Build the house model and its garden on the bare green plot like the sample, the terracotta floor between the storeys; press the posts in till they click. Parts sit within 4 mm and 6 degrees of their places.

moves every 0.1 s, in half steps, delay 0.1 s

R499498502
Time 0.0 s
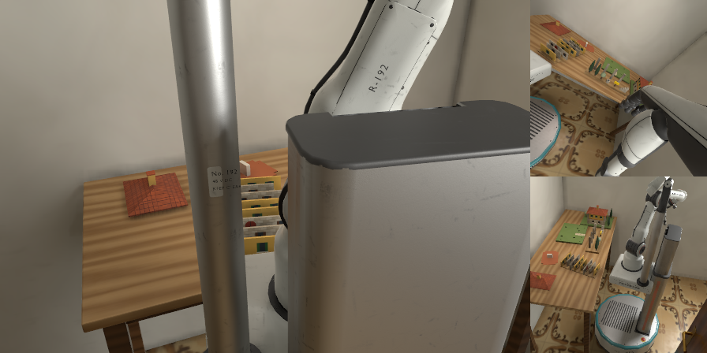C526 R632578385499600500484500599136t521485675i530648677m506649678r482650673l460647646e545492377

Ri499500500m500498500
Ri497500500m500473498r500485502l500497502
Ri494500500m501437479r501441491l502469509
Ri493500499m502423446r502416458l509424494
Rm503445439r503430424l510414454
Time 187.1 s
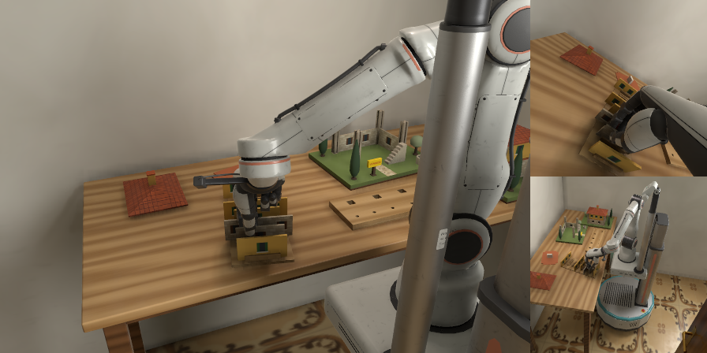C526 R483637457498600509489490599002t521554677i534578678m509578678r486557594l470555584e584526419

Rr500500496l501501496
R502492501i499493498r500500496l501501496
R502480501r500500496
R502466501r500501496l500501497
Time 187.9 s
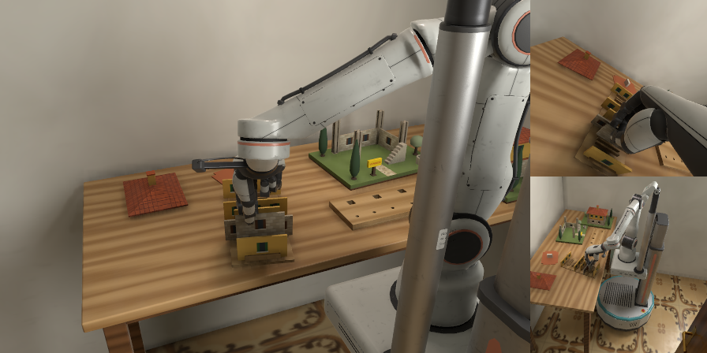C526 R483628458498600509490491599000t521556676i534577678m509577677r486558583l470558575e588526418

R508440579498526499500
R513458594500530497500t501514495r500502498l500501499
R518468601501530498500
R522474602501530498500
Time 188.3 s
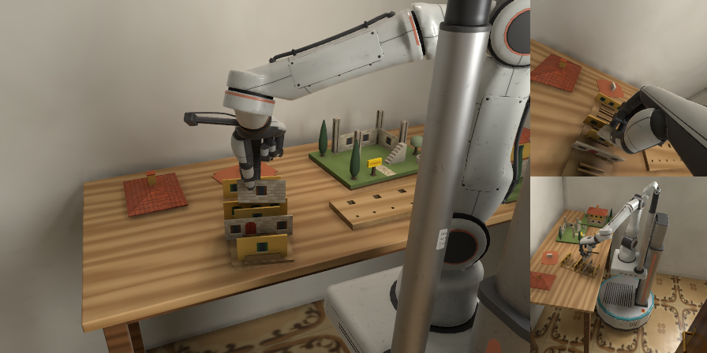C526 R485614474500600508507492599000t521556676i534577678m509577677r486559581l469559573e586526417

R527476603501530498500r499502499
R530478603503530500500
R535478600503528500500
R539478598501528498500
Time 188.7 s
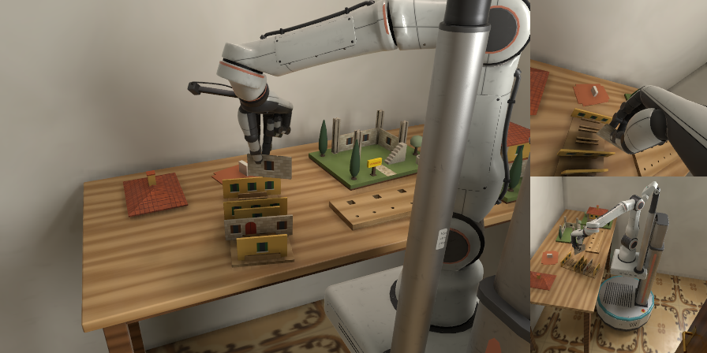C526 R490609496502600506529494595000t521556676i534577678m509577677r485561579l469560572e577525419

R543476596503528497500
R547478595504528498500
R550478594503528500500
R554480593501526498500
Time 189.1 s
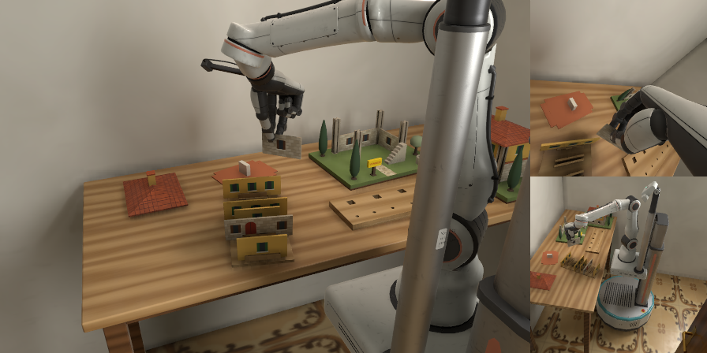C526 R499604517504600505548494587000t521556676i534577678m509577677r485561579l469560572e569526424

R558480588501526498500
R562480587501526498500
R565480584501524498500
R568480581501524498500
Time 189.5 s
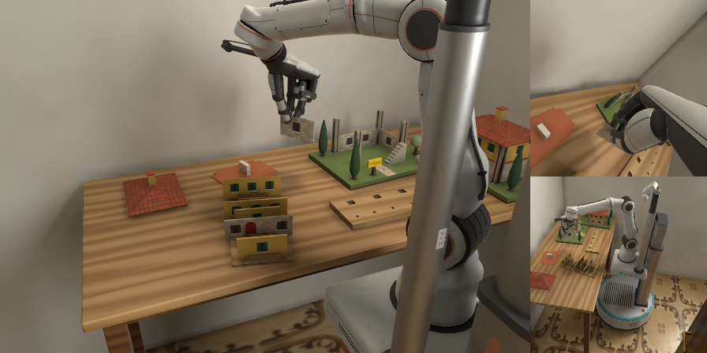C526 R511599537505600503565495576000t521556676i534577678m509577677r485561579l469560572e563528433

R572478579501526498500
R573478575501524498500
R576480572501522498500
R580480570501524498500
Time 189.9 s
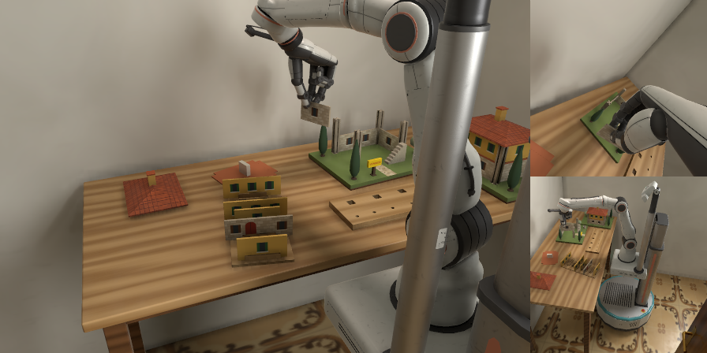C526 R526595554505600501578495563000t521556676i534577678m509577677r485561579l469560572e560531443

R581482568501524498500
R579494561501522498500
R582510556501522498500
R562530541503516500500
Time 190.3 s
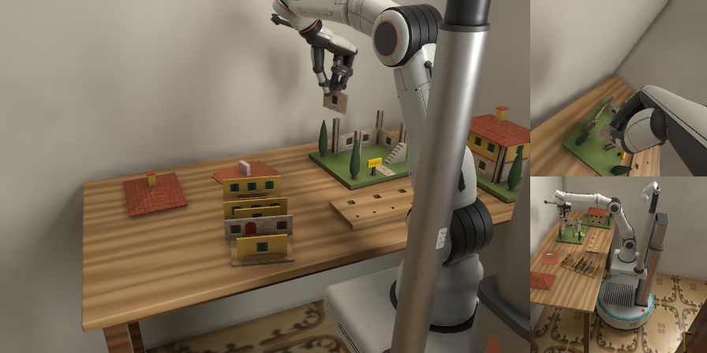C526 R544592569506600500588495548000t521556676i534577678m509577677r485561579l469560572e559536456

R538546523503510500500
R516542509
R504532501
R500516497
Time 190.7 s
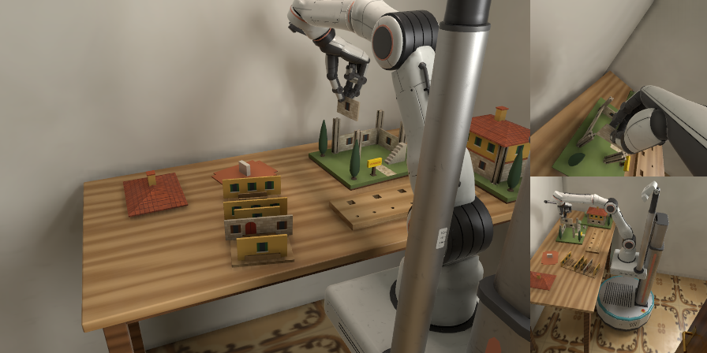C526 R553600576505600500591495540000t521556676i534577678m509577677r485561579l469560572e560538462

hold
R500498497500500500500
hold
Rl501499501
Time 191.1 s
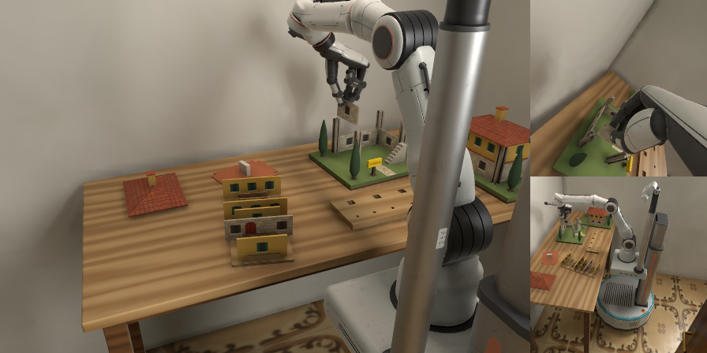C526 R553602576506600500591495540000t521556676i534577678m509577677r485561579l469560572e560538461

hold
hold
Rl501499501
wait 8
R500496497
hold
hold
hold
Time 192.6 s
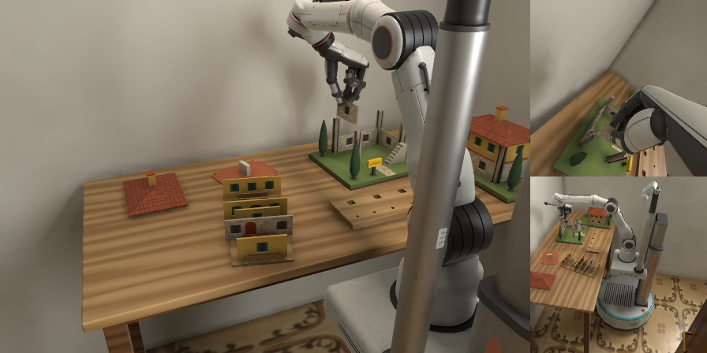C526 R553602576506600500591495540000t521556676i534577678m509577677r485561580l469559573e560538461

R501500496501500498500
R500500494502500494500
R497500495502498494500
R498504496502498494500
R501508496504500495500
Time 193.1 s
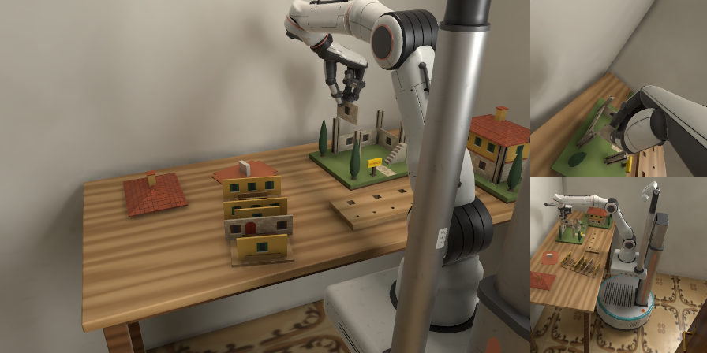C526 R553602575509600501591492541000t521556676i534577678m509577677r485561580l469559573e560538460

R501510496503500497500
R501508496
R501506498
R500504500
